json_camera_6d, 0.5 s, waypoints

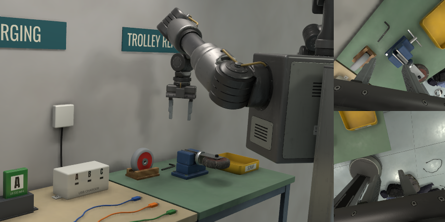R 532 -7 1774, -5 99 15, 68 -8 73, 41. L 50 21 1766, -5 99 15, 98 8 -16, 60. Base. Camera 1352, 6 -99 -15
{"right": {"position": [0.532, -0.007, 1.774], "rotation": [-0.734, -0.139, 0.665, 0.677, -0.076, 0.732], "gripper": 0.041}, "left": {"position": [0.050, 0.021, 1.766], "rotation": [0.169, -0.135, 0.976, 0.984, 0.078, -0.159], "gripper": 0.060}, "base": [0.000, 0.000, 0.000]}

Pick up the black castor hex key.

{"right": {"position": [0.413, 0.011, 1.732], "rotation": [-0.991, -0.070, 0.110, 0.119, -0.142, 0.983], "gripper": 0.040}, "left": {"position": [-0.002, 0.113, 1.797], "rotation": [0.578, -0.092, 0.811, 0.814, 0.130, -0.566], "gripper": 0.060}, "base": [0.000, 0.000, -0.001]}
